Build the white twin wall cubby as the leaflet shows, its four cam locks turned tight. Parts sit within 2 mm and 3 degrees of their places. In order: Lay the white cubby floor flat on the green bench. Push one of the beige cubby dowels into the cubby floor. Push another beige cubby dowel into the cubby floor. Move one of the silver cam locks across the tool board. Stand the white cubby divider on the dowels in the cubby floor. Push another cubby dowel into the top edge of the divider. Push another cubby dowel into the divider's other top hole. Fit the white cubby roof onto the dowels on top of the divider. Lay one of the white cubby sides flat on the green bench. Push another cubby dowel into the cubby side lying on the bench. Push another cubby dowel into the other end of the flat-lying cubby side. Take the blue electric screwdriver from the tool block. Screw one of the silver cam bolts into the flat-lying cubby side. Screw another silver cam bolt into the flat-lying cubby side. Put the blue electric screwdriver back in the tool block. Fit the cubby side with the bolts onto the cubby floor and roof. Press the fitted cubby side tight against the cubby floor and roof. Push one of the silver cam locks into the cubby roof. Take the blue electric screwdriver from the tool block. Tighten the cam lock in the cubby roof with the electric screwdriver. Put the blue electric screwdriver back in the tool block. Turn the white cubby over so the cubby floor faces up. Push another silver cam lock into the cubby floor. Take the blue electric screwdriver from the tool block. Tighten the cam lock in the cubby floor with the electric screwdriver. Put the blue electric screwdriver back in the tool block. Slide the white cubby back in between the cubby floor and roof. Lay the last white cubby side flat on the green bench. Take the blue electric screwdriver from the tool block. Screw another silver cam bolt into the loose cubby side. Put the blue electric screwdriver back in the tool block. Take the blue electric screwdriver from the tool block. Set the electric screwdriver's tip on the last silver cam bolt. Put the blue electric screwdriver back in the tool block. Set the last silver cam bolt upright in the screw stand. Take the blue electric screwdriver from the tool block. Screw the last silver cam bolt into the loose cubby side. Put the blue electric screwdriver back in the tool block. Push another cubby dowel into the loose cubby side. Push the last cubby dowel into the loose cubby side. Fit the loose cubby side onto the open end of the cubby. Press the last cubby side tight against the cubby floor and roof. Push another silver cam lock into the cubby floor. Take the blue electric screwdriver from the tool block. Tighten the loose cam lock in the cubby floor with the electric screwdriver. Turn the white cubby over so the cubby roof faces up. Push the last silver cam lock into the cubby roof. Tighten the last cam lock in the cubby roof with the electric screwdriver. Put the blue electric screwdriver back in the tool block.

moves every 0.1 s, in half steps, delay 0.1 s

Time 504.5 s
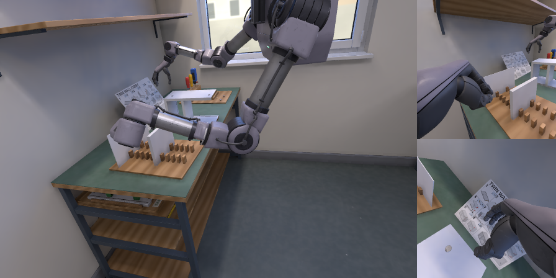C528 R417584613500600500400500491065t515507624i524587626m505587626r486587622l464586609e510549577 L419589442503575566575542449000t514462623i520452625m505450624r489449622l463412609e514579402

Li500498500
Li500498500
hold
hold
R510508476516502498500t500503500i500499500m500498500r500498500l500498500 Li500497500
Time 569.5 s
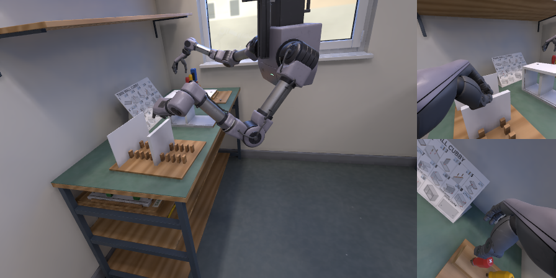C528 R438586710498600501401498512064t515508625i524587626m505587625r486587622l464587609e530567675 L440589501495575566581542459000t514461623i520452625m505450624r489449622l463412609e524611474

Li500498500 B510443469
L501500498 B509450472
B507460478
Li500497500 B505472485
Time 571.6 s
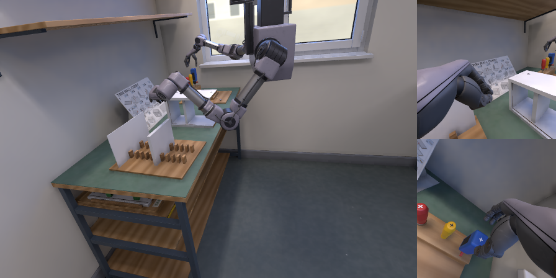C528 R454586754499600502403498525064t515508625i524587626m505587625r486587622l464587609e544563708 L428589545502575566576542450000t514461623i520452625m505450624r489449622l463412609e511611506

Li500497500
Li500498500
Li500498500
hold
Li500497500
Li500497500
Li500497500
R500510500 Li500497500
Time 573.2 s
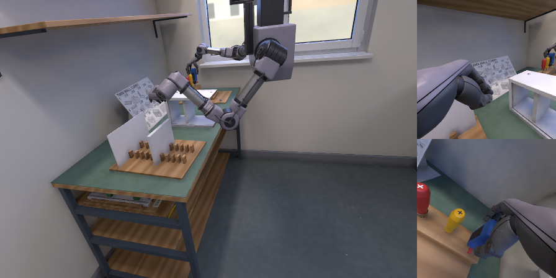C528 R454605754498600501403498525064t515508625i524587626m505587625r486587622l464587609e549567708 L428589545502575566576542450000t514461623i520452625m505450624r489449622l463412609e511611506

R500522500 Li500498500
Li500498500
hold
Li500497500
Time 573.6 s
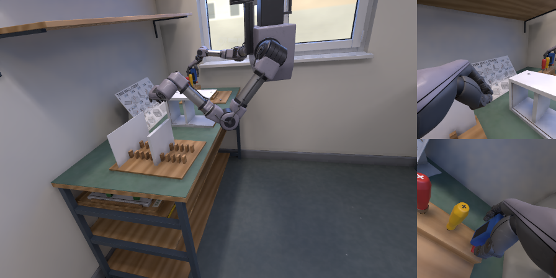C528 R454608754498600501403497525064t515508625i524587626m505587625r486587622l464587609e550568708 L428589545502575566576542450000t514461623i520452625m505450624r489449622l463412609e511611506

Rt500502500i500497500m500497500r500497500l501497500 Li500497500
Rt500506500i499494500m500495500r500495500l501495500 Li500497500
Rt500509500i499491500m500495500r500495500 Li500498500
Rt500504500i500495500m500495500r500495500l501496500 Li500498500
Rt500503500i500496500m500495500r500495500l501495500
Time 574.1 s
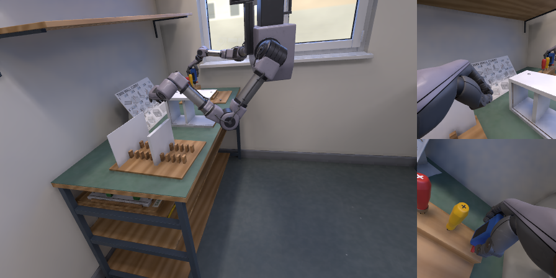C528 R454608754498600501403497525052t515514625i523580626m505582625r486582622l465582609e550568708 L428589545502575566576542450000t514461623i520452625m505450624r489449622l463412609e511611506

Rm500499500r500496500 Li500497500
Rt501514498i499492499m500497499r500497500 Li500497500
Rt500501500i500499500m500498500 Li500497500
Rt500505499i500497500m500497500 Li500497500
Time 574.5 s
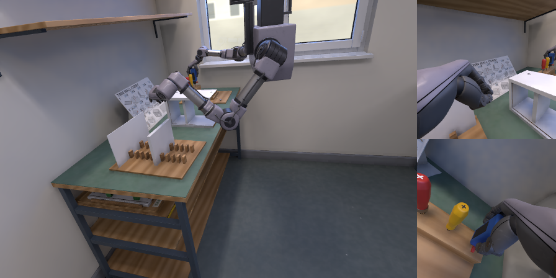C528 R454608754498600501403497525042t515520624i523575625m505578625r486577622l466578609e550568708 L428589545502575566576542450000t514461623i520452625m505450624r489449622l463412609e511611506

Rt500496500i500502500m500499500 Li500498500
Rt500499500i500500499m500498500r500497500l501497500 Li500498500
R500498500i500501500m500495500r500495500l501495500
R499496502
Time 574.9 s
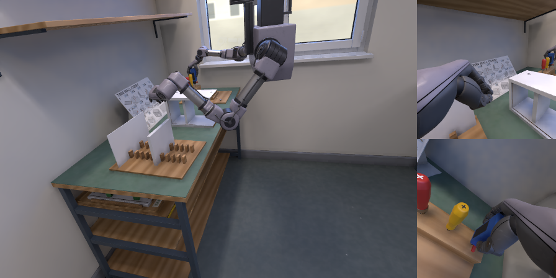C528 R454608754498600501403497525043t515518624i523576625m505576625r487576622l466576609e550568708 L428589545502575566576542450000t514461623i520452625m505450624r489449622l463412609e511611506

R499496502m500495500r500495500l501495500
R500496500t500506500i500497500m500499500 Li500497500
Rt501522495i499489498m500496498 Li500497500
R500494500t503536489i499482496m500492497r500495499 Li500497500
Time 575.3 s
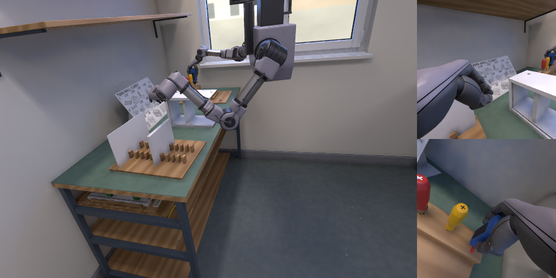C528 R454607754498600501403497525040t515518625i523575625m505573626r487572622l467571609e549568708 L428589545502575566576542450000t514461623i520452625m505450624r489449622l463412609e511611506

R500492500t503539485i499481495m500489496r500493498 Li500498500
Rt503539485i498479494m500486496 Li500498500
Rl501497500
Li500497500
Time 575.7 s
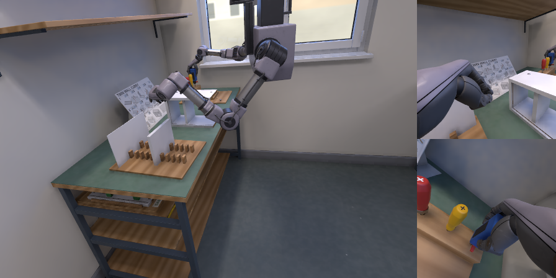C528 R454606754498600501403497525036t515522624i523573625m505573625r487572622l467570609e549567708 L428589545502575566576542450000t514461623i520452625m505450624r489449622l463412609e511611506

Li500497500
Li500497500
Li500498500
Li500498500
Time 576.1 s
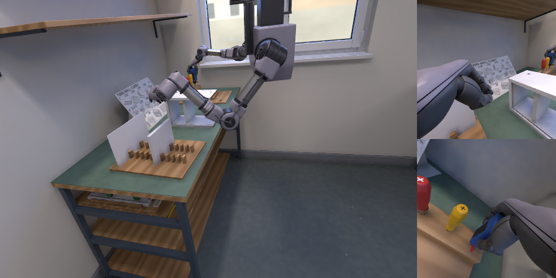C528 R455607754498600501403498525036t515522624i523573625m505573625r487572622l468567609e549567708 L428589545502575566576542450000t514461623i520452625m505450624r489449622l463412609e511611506

hold
Li500497500
R499488502 Li500497500
R499470502 Li500497500
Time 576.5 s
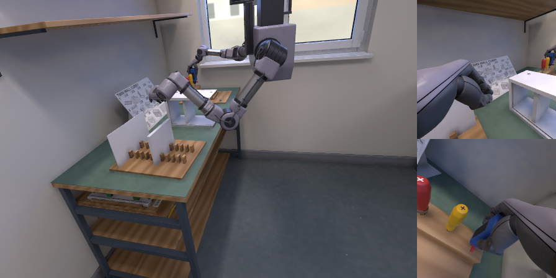C528 R455606754498600501403498525036t515522624i523573625m505573625r487572622l468567609e549567708 L428589545502575566576542450000t514461623i520452625m505450624r489449622l463412609e511611506

R499452502 Li500497500
R499442502 Li500498500
R500442500 Li500498500
R498444499
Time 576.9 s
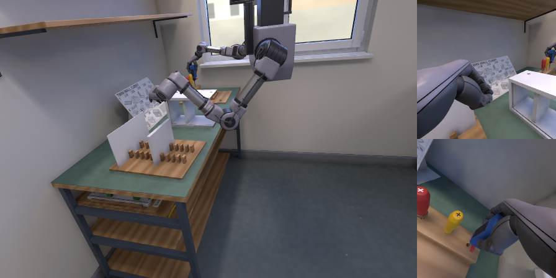C528 R455597754498600501403497525036t515522624i523573625m505573625r487572622l468567609e549563709 L428589545502575566576542450000t514461623i520452625m505450624r489449622l463412609e511611506

R498448499
R500454500
R500462500 Li500497500
R499476502 Li500497500
